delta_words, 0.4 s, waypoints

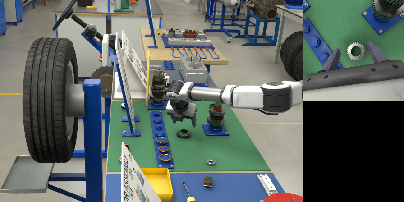R 162 685 1435, 22 82 53, 92 0 -38, 74. Base. Camera 748, 1 38 92, 100 -4 0

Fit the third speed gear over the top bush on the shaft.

R right 1 down 44 near 2 tipaway 0
